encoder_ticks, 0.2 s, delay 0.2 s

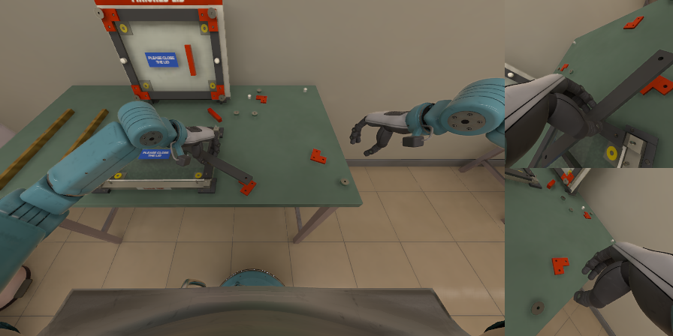R joints 84 78 -77 120 69 -55 29, 493 -319 138, 1 0 -100, 95 31 1, 34, tips 15 22 125, 24 71 125, 6 71 125. L joints 53 41 -47 120 47 -77 25, 493 136 88, 0 -1 -100, -84 55 -1, 25, tips 15 -26 124, 24 -66 125, 6 -66 125. Torso joints 258. Base. Head 0 55. Camera 160 0 501, 57 0 -82, 0 -100 0
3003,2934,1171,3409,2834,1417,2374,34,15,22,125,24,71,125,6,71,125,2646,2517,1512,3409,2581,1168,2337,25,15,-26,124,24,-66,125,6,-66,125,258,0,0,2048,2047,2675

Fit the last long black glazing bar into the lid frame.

3003,2933,1171,3409,2833,1416,2375,34,15,22,125,24,71,125,6,70,125,2530,2684,1606,3523,2540,1169,2501,10,16,-39,121,23,-59,123,6,-59,123,258,0,0,2048,2049,2674
